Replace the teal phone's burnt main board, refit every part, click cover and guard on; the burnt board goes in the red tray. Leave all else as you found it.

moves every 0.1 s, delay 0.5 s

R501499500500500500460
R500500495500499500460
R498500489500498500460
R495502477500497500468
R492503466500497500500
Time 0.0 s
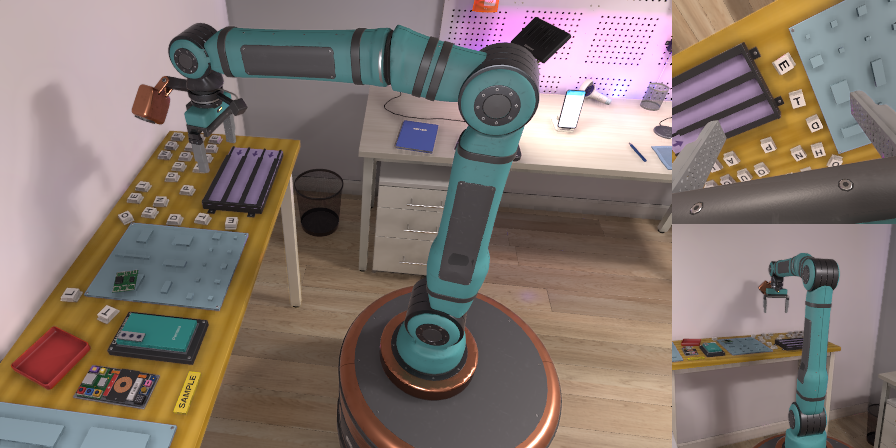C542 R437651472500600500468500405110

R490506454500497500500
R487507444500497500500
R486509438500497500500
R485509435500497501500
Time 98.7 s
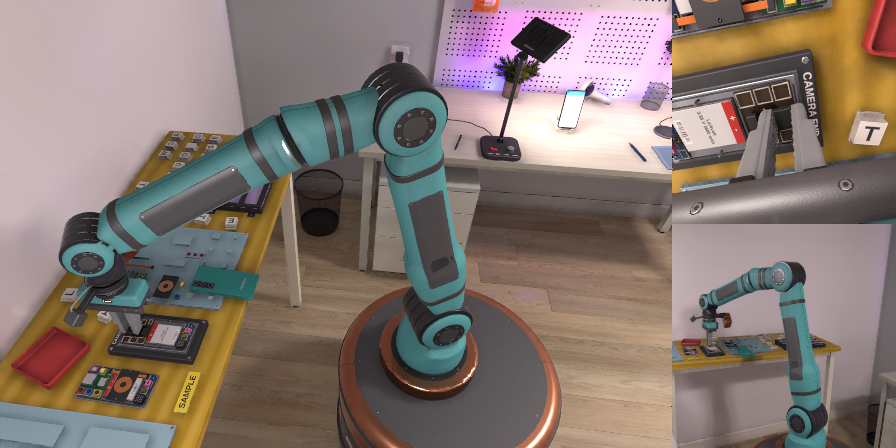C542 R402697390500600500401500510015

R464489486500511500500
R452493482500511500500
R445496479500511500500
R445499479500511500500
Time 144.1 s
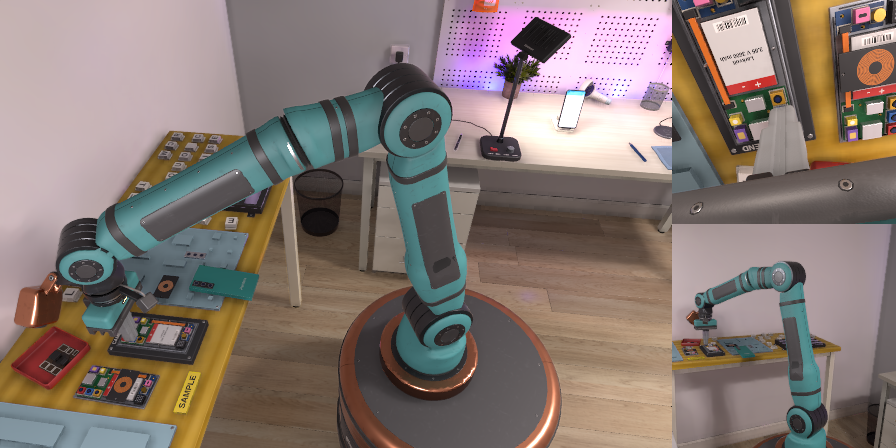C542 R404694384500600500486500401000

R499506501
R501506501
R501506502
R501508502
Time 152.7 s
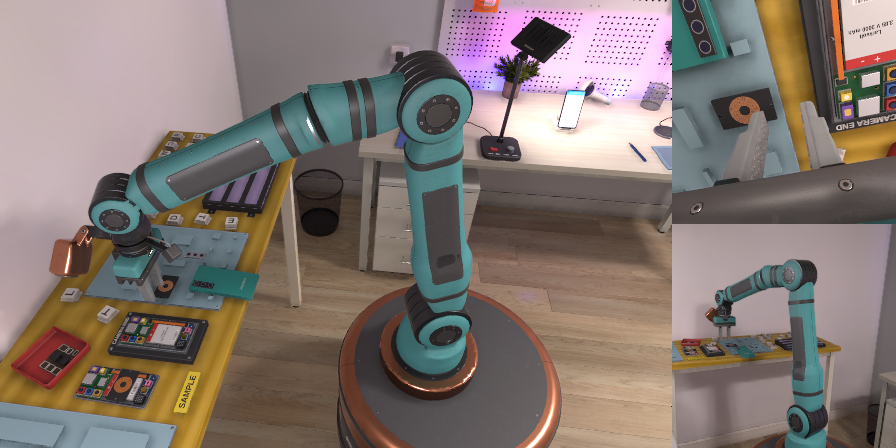C542 R409691411500600500486500401041

hold
R501499501
hold
R501500501
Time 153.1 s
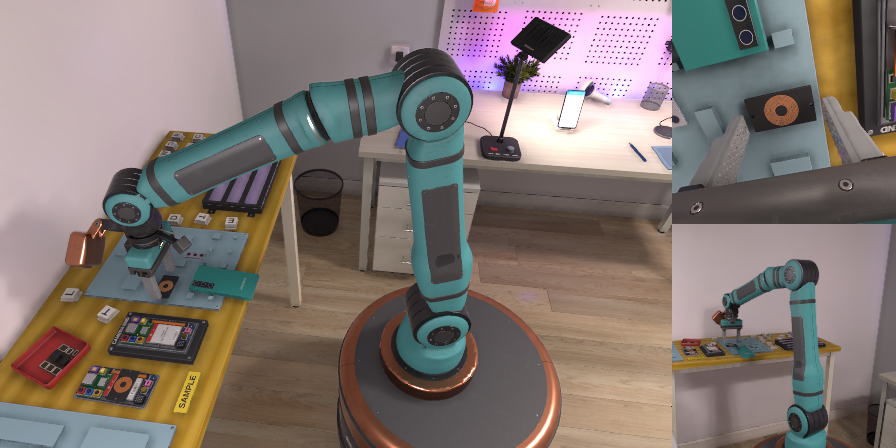C542 R410696419500600500486500401066

R501502500
R501504500
R501506500
R501506501
R501504501
R501502501
hold
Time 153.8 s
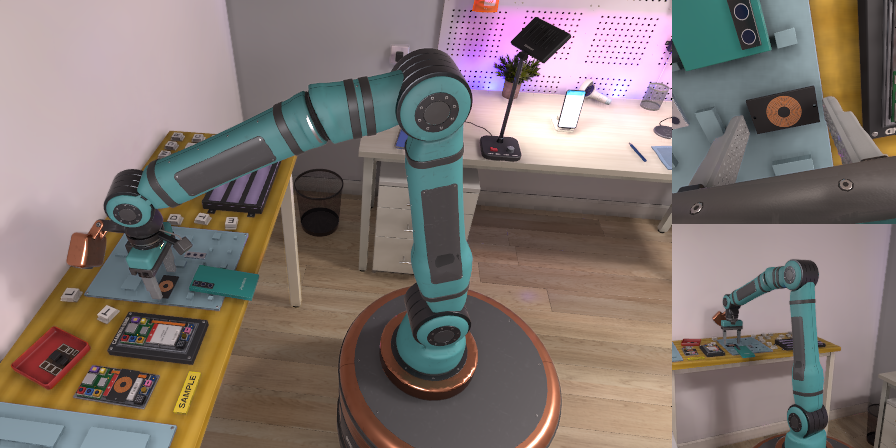C542 R410697419500600500486500401066

hold
hold
R501499500500500501491
hold
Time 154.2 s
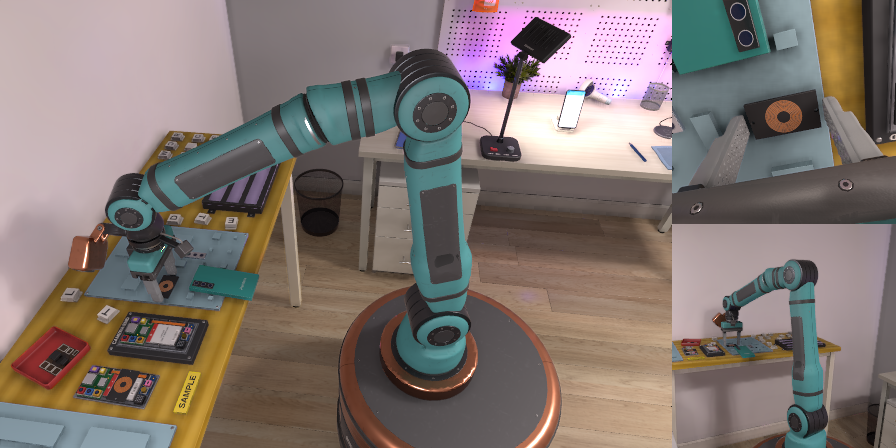C542 R410699419500600500486500401066

hold
hold
hold
R502497501500500500496
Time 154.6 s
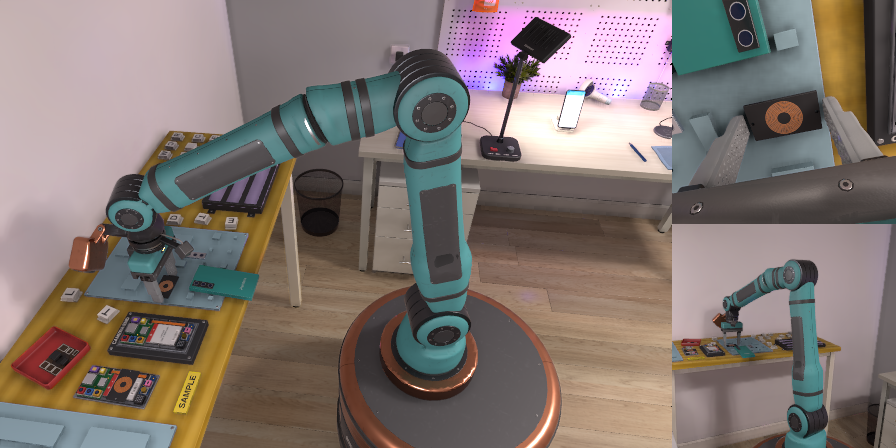C542 R410699419500600500486500401066

R502495501
R501491501
R501487499
R502482494
R504479487
R508479472
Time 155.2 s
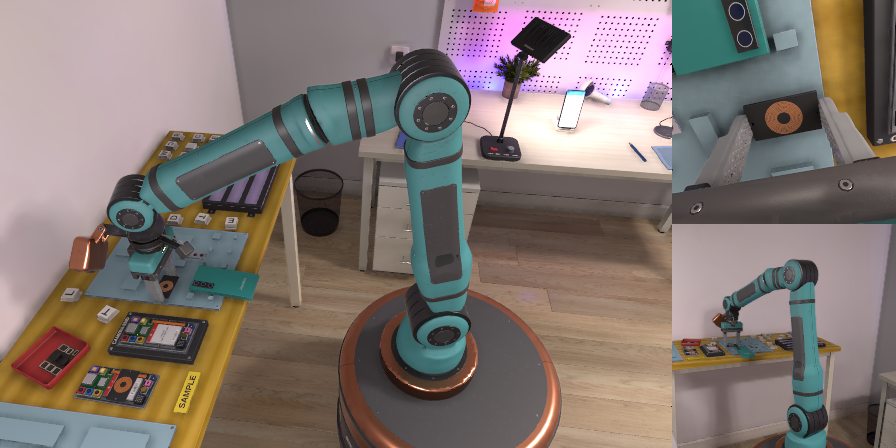C542 R410699419500600500486500401059

R511483458
R514490445
R515495440
R515500443
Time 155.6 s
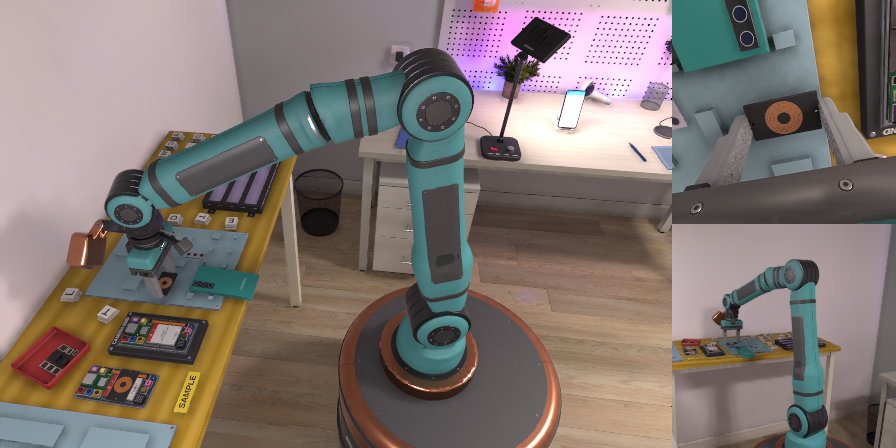C542 R410695418500600500486500401059

R513504450
R510508463
R507510476
R505507487
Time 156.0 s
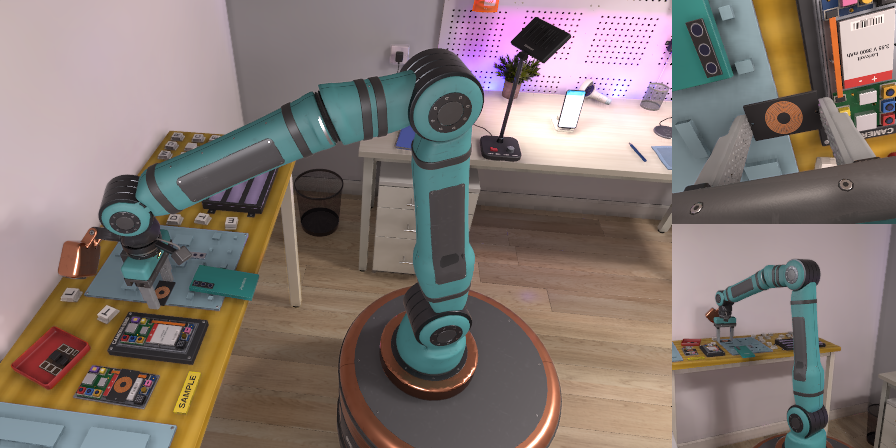C542 R414691405499600501486500401059

hold
hold
R501499500
hold
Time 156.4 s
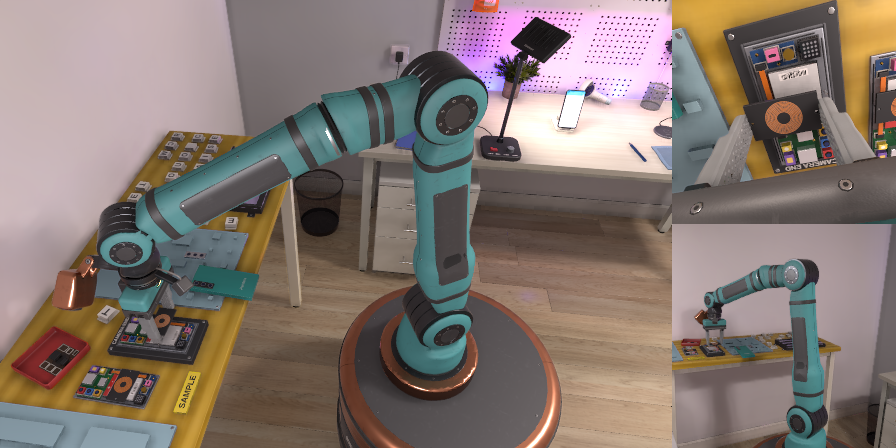C542 R417692390500600501486500401059

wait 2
R501500501500499500500
R501501501
R501503501
R501503500
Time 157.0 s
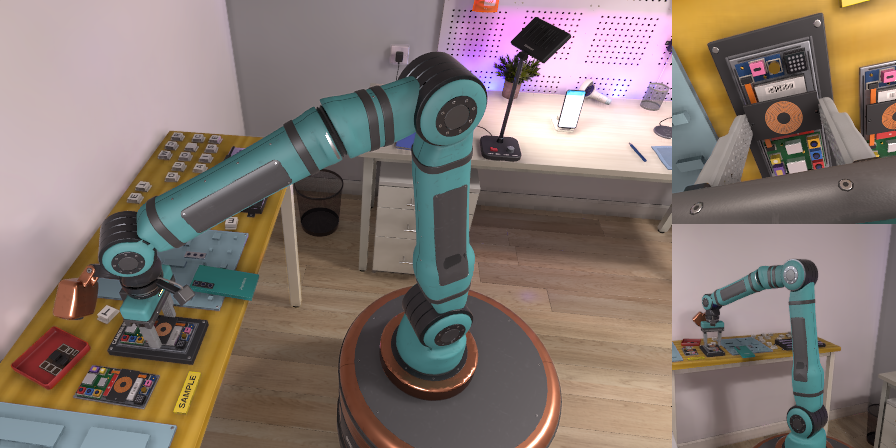C542 R418694388500600500486500401059

R501503500
R501502500
R501502501
hold
hold
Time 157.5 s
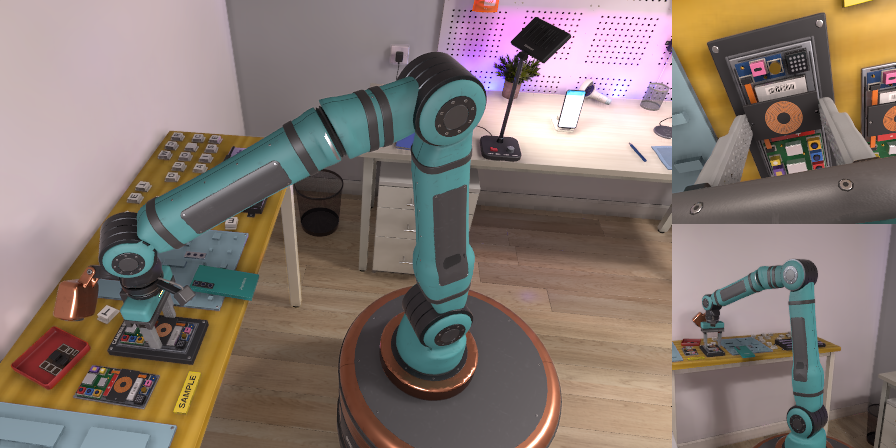C542 R418695388500600500487500401059

hold
hold
R501499500500500500510
R501499500500500500507
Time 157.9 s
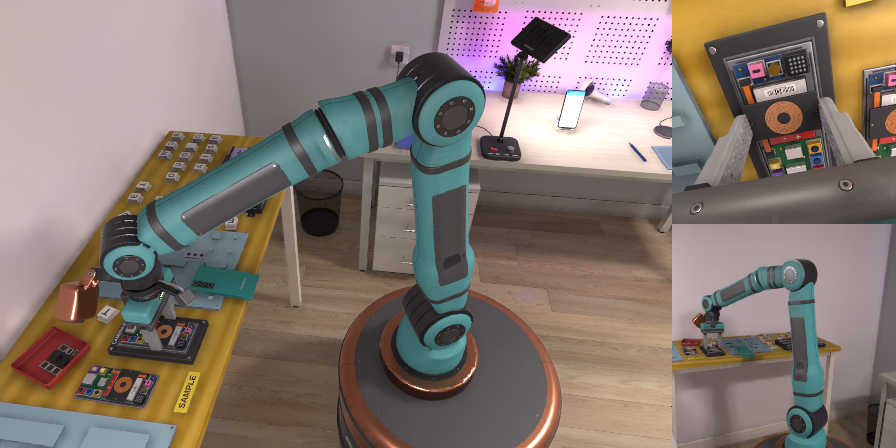C542 R418696388500600500487500401059

hold
hold
R501497501
R501495501
R501492501
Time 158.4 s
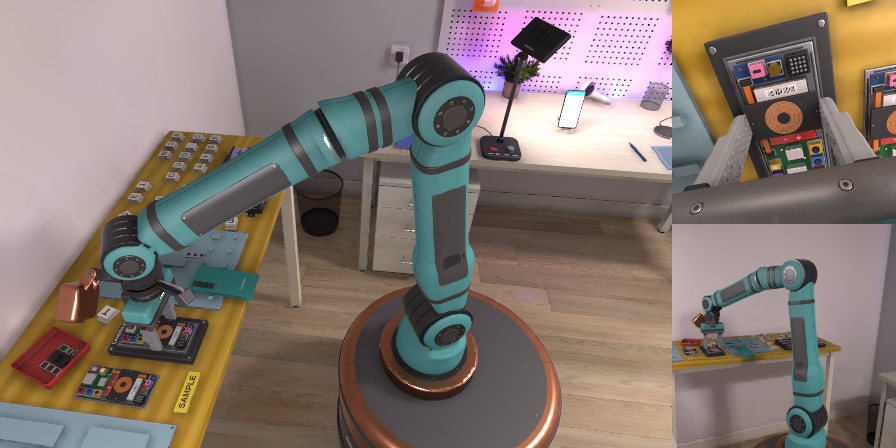C542 R418696388500600500487500401069

R501489500
R504487504
R508485510500500501500
R516486521500500502500
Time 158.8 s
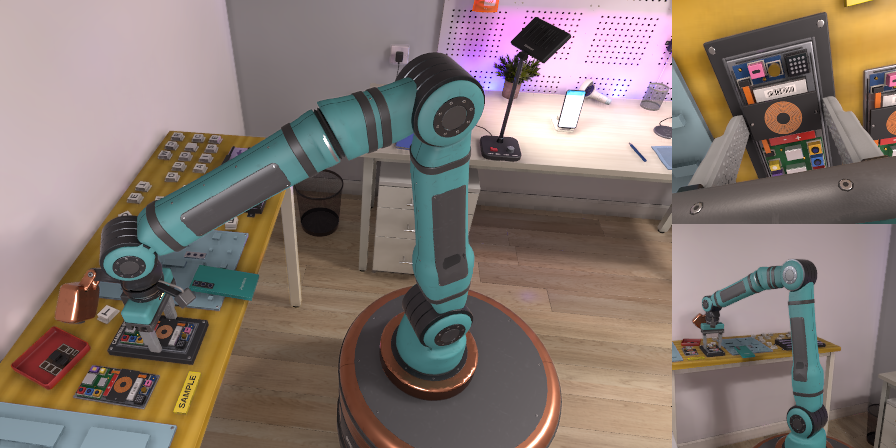C542 R418696388500600500487500401066

R524489533500500503500
R532493543500500503508
R537496549501500503500
R539498552
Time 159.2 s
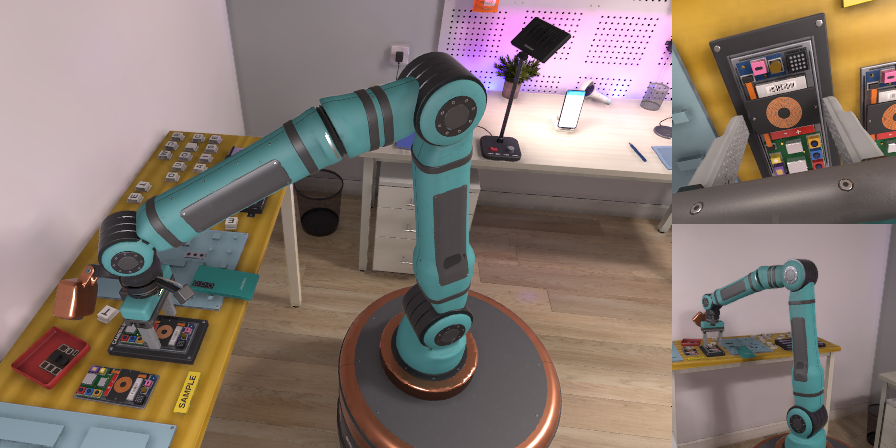C542 R418693388500600500487500401066

R540500553501500502500
R537503550501500502500
R533507544501500503500
R525511534
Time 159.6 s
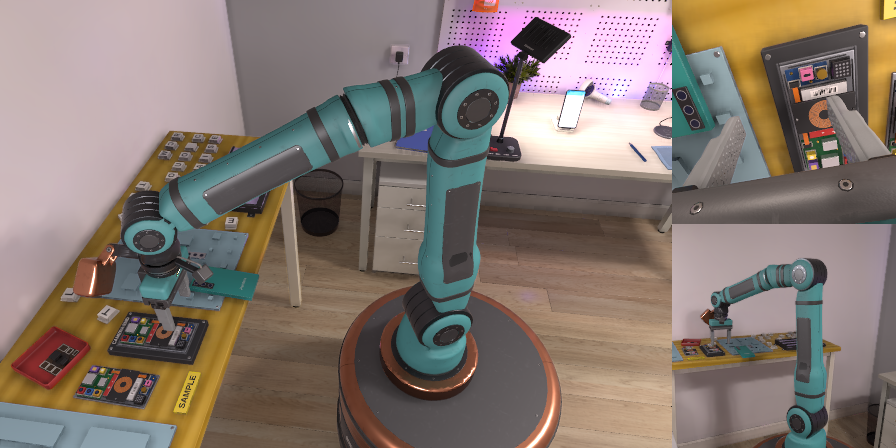C542 R425690398497600500487499401074

R517514523501501503500
R509513513
hold
R502503502
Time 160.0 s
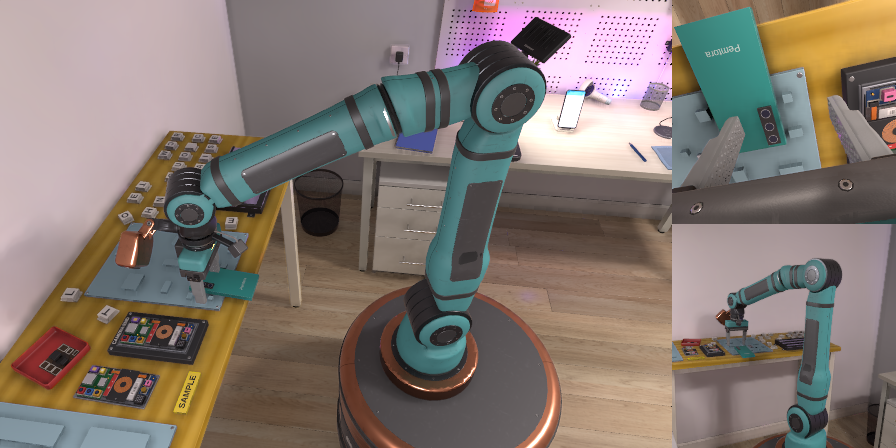C542 R437691414495600500487500401074

hold
hold
R501502500
R501505500500500501500
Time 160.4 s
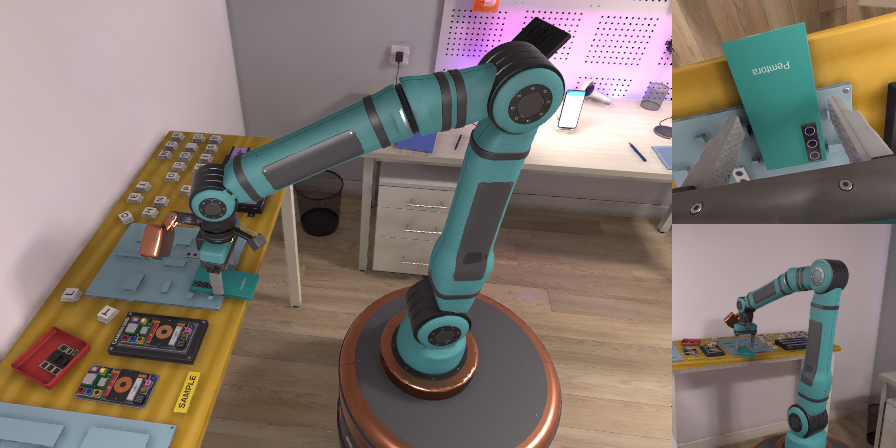C542 R442695422492600501486500401074

R501508500
R501509500
R501508500
R501506500
R501503500
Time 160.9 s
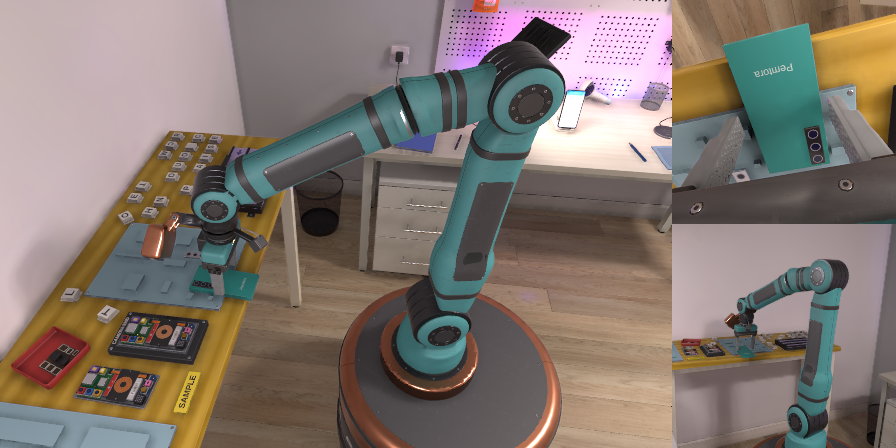C542 R442696422492600501486500401074

R501501500
hold
hold
hold
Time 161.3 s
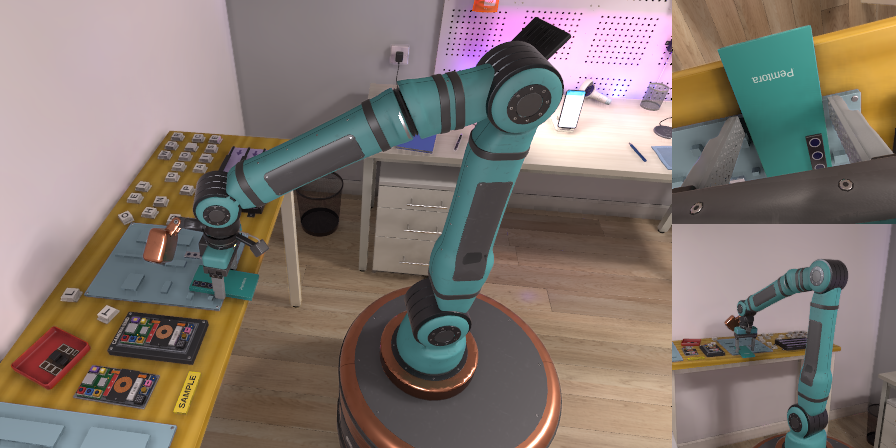C542 R442699422491600501486500401074

R501499500500499500460
R501499500500499500460
R501499500500500500460
R501499500500500500490
R501497500500500500490
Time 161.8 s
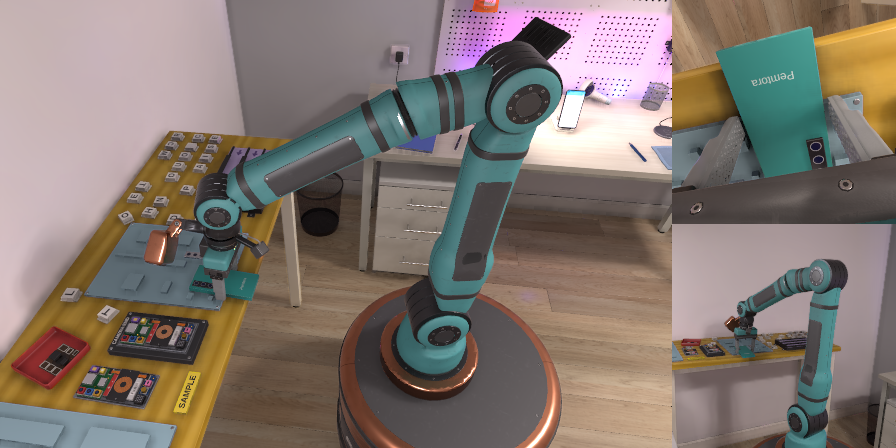C542 R442700422491600501486500401074

R501495500500500500490
R501491500
R501487500
R499483498
R495479493500500499500
R487478483500500498500
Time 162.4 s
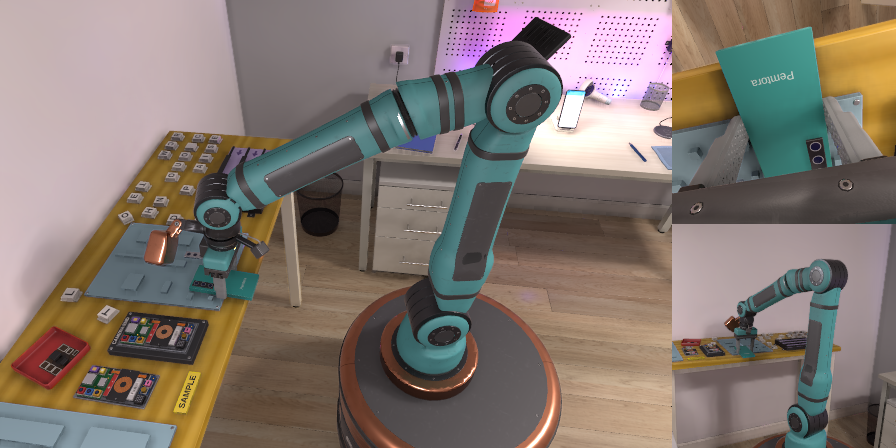C542 R442700422491600501487500401065

R477481470499500497500
R468487459
R462493453499500497500
R460496449
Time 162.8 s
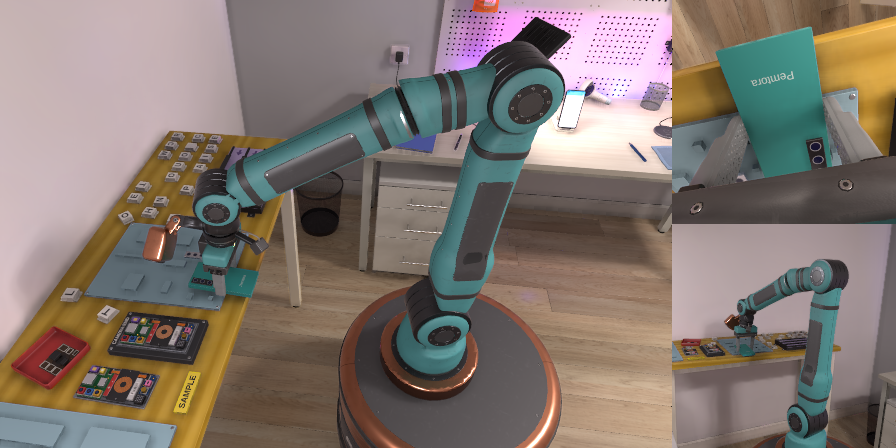C542 R442697422491600501487500401065

R459498448499500497500
R462500451
R466502456499500498500
R473505465499500498500
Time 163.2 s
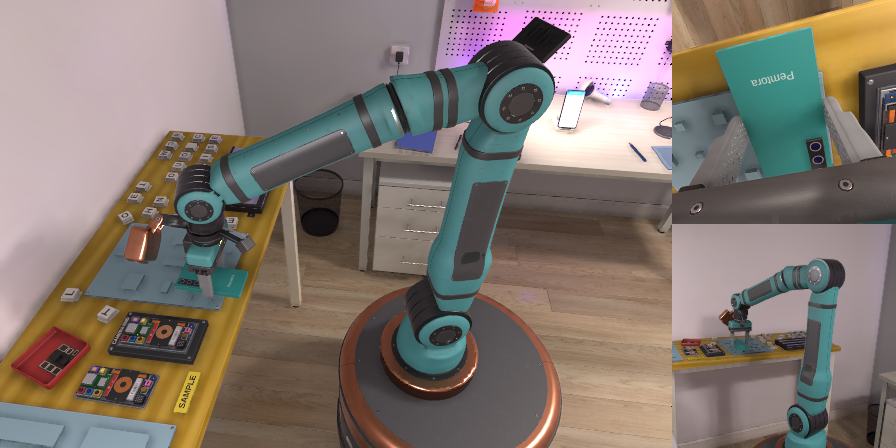C542 R436691415494600501487500401065

R481507475499500498500
R489507485499500498500
hold
hold
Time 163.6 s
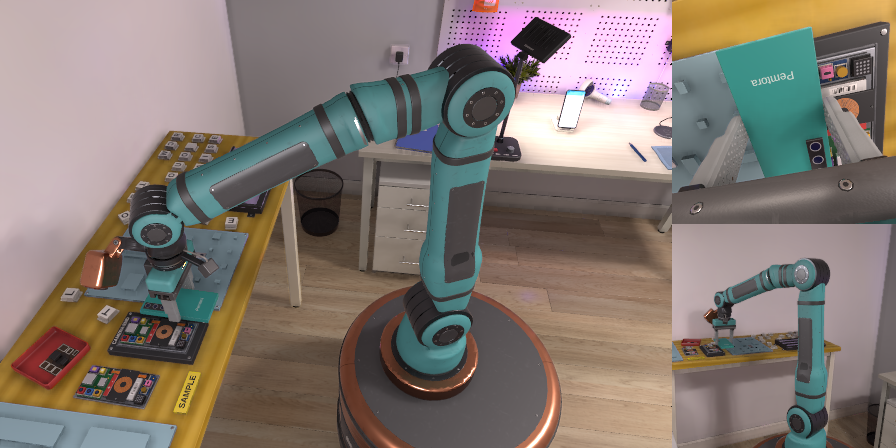C542 R424690398497600501487500401065

hold
hold
R501501500
R501503501
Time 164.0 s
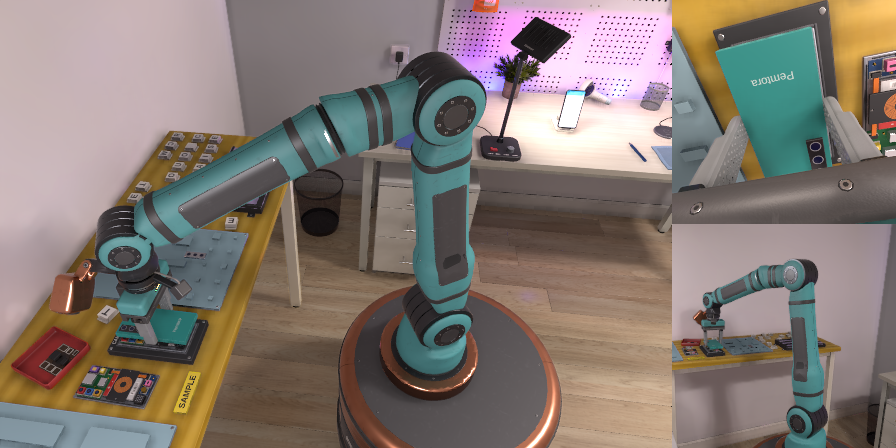C542 R416693389499600500487500401065

R501505501
R501505501
R501505500
R501504500
R501503500
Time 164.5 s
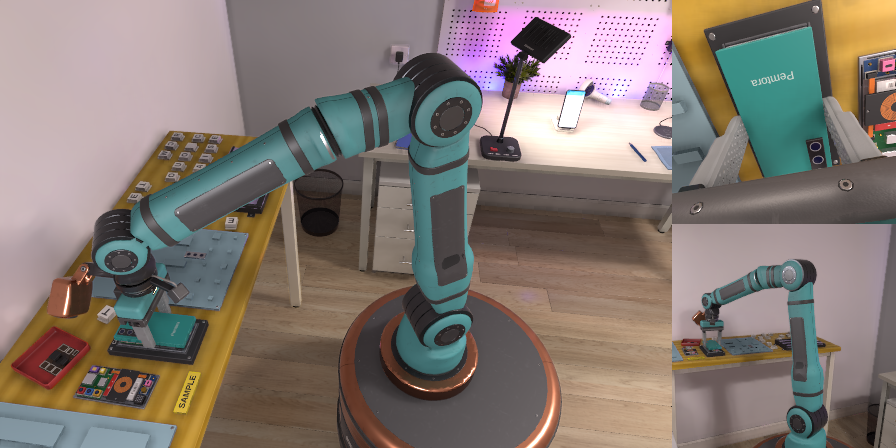C542 R416694388500600500487500401065

hold
hold
hold
R501499501500500500510
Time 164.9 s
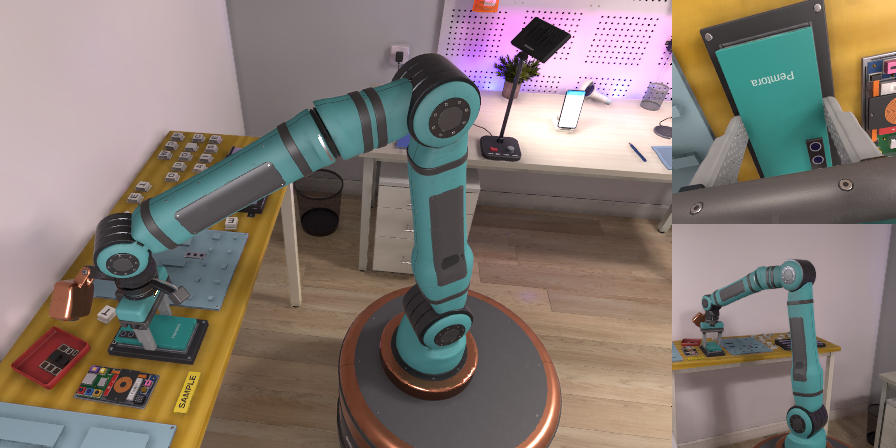C542 R416696388500600500487500401065

R501499501500500500509
hold
hold
hold
R501497500
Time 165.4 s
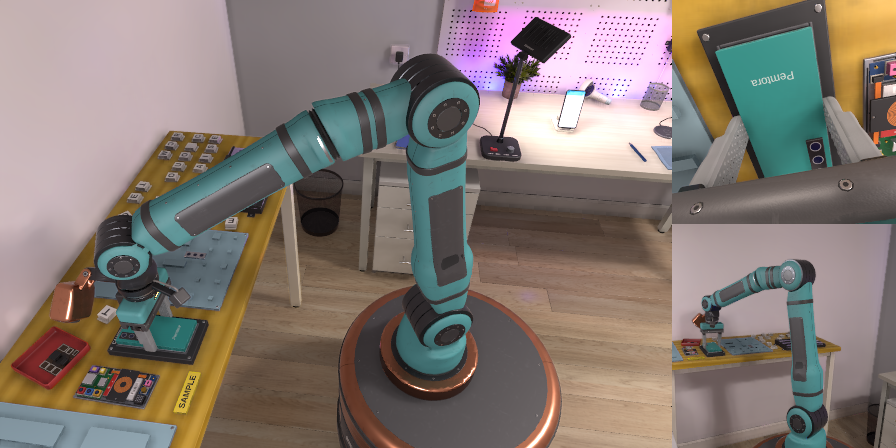C542 R416696388500600500487500401065

R501495500
R501492500
R501491500
R499492501
R497494501
hold
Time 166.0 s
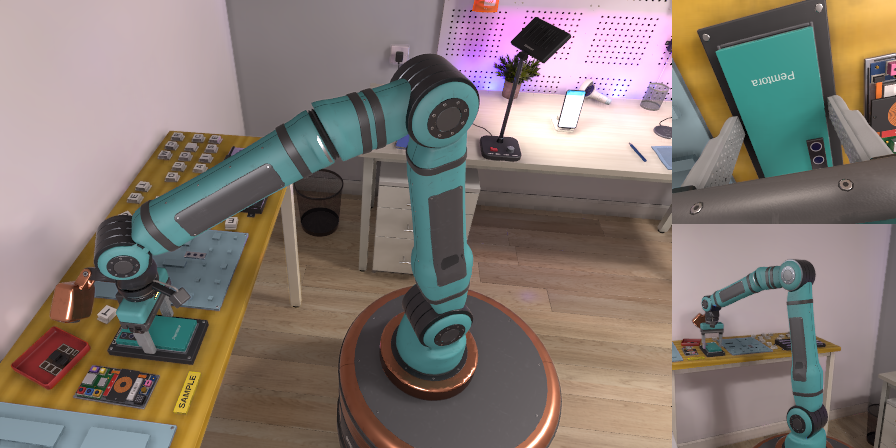C542 R416697388500600500487500401074

hold
hold
R501498501500500500464
hold
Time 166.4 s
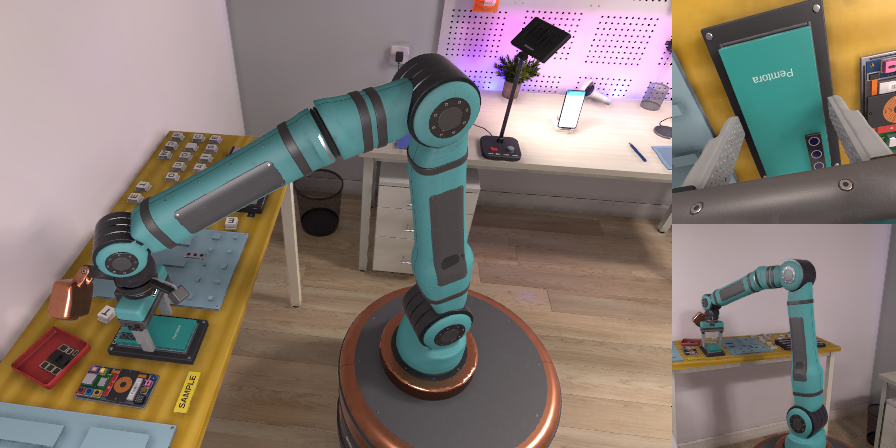C542 R416694388500600500487500401074

hold
hold
hold
hold
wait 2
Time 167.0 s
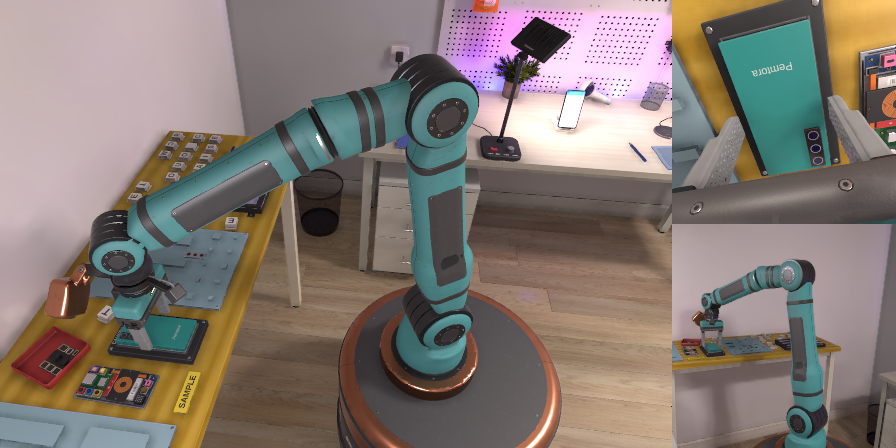C542 R415694388500600500487500401074

R501499500
R501500500
R501502500
R501504501
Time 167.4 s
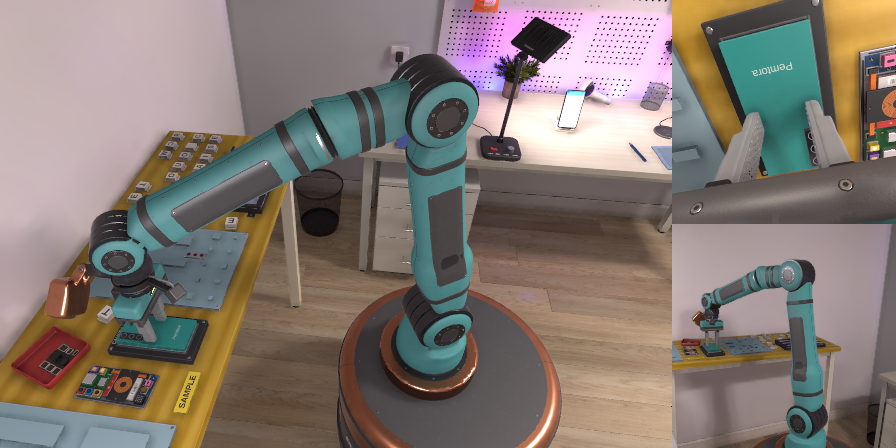C542 R415694388500600500487500401038

R501505501
R501507501
R501510501
R501514501
R501517500
R501518500
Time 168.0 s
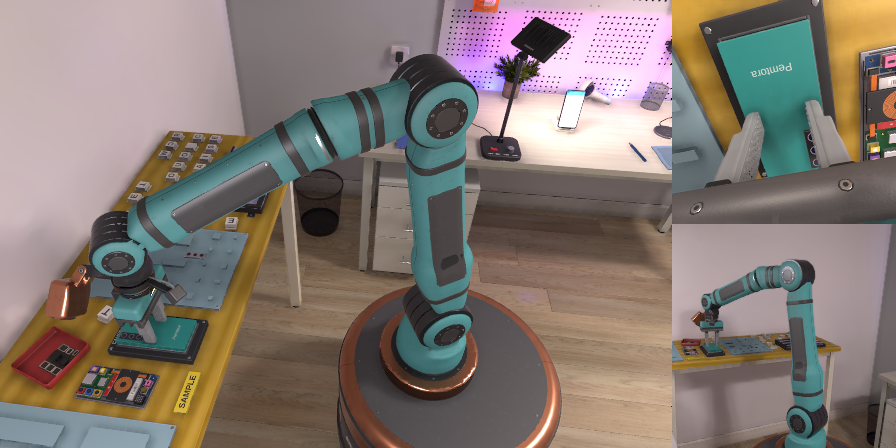C542 R415695388500600500487500401038

hold
hold
hold
R501510501
R501503501
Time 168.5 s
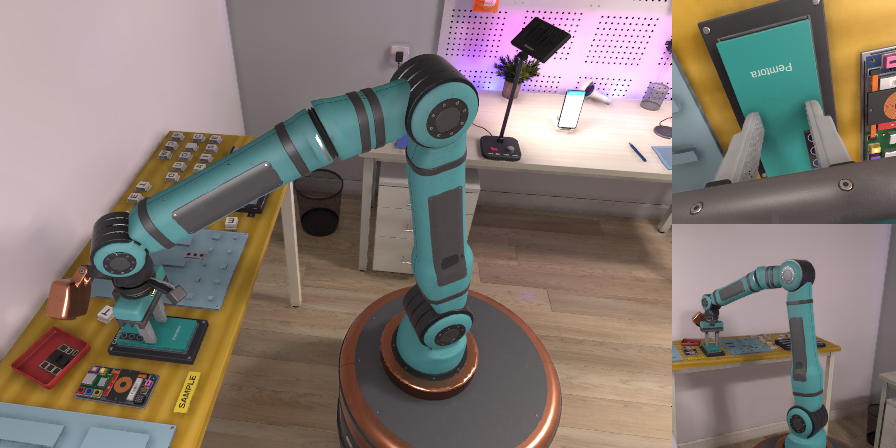C542 R415695388499600500487500401038

R501500501
R501497500
R501493500
R501489502
R503487510
R504487521
R506490537
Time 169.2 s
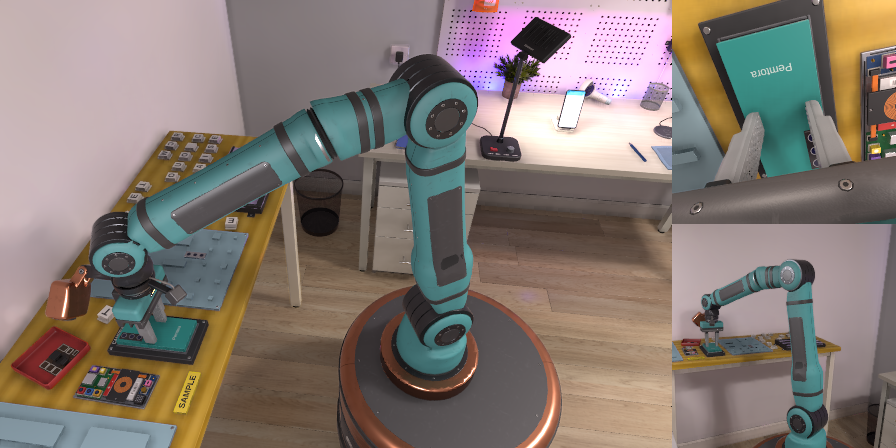C542 R415695388500600500487500401038

R507493551500500500485
R509496561
R510497567
R510498569
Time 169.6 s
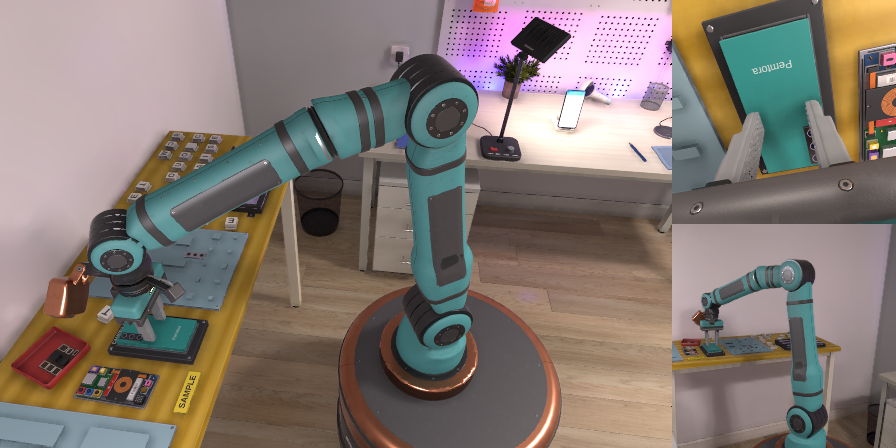C542 R414693389500600500487500401038

R510499570
R510500570
R510502569
R508507562
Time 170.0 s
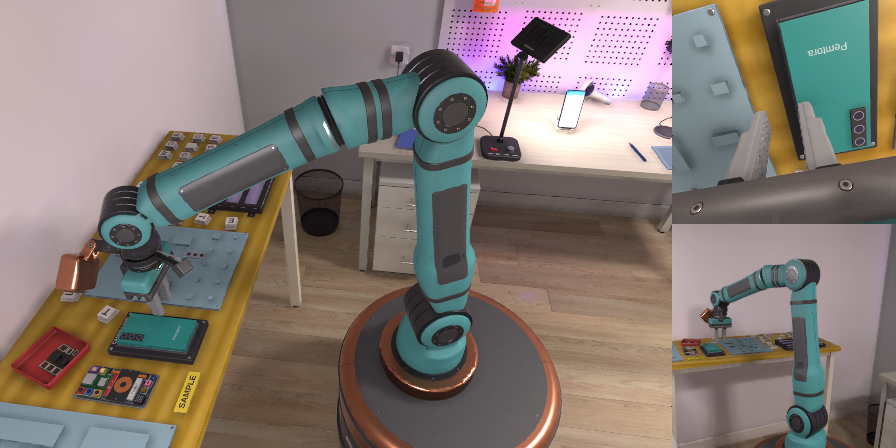C542 R416691402500600500487500401023

R507513551
R505518535
R504518521
R502513510
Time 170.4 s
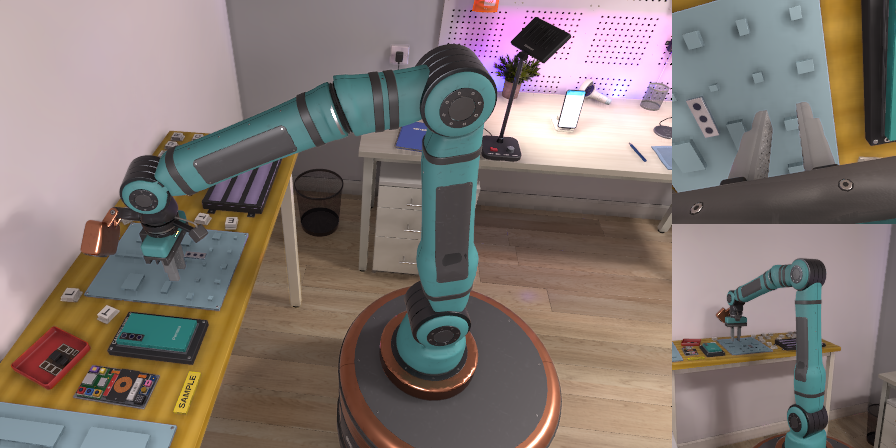C542 R418691424500600499487499401023

hold
hold
hold
hold
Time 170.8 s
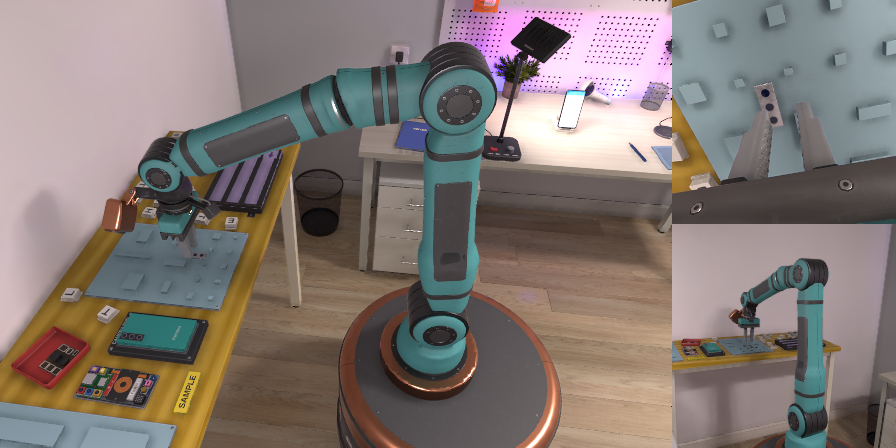C542 R420694441500600499487499401023

hold
hold
R501499499
hold
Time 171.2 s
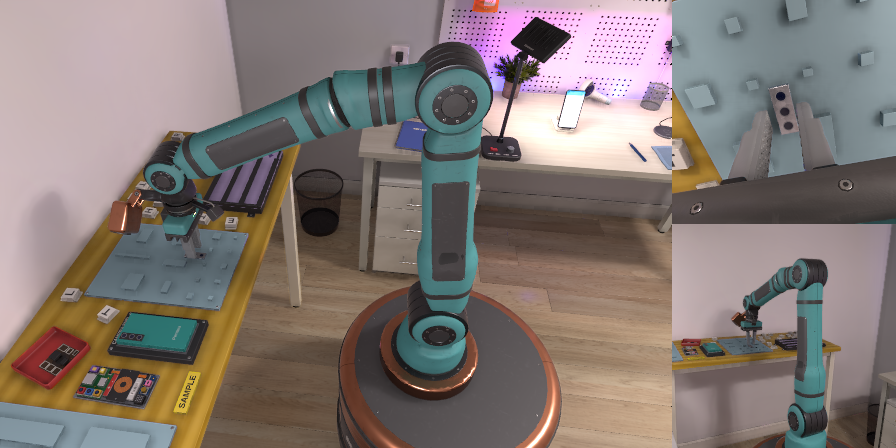C542 R420697444500600500487500401023

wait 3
R501501500
R501504500
R501506500
R501506500
R501505500
R500503500
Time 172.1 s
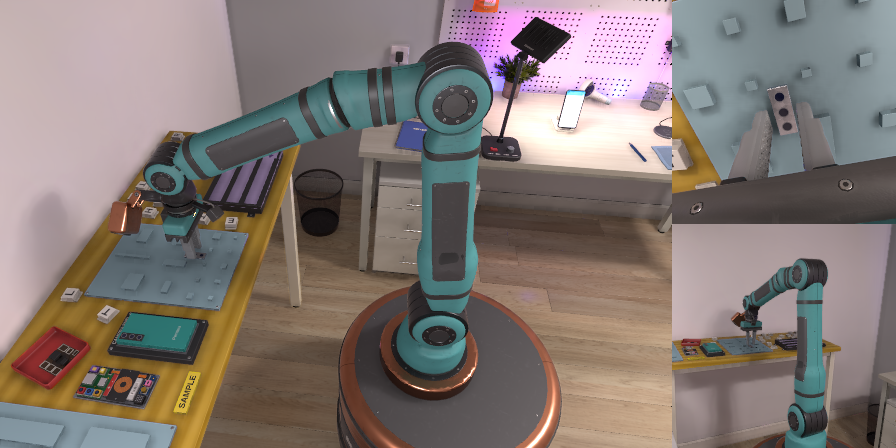C542 R420698443500600500487500401023

hold
R500500501
hold
hold
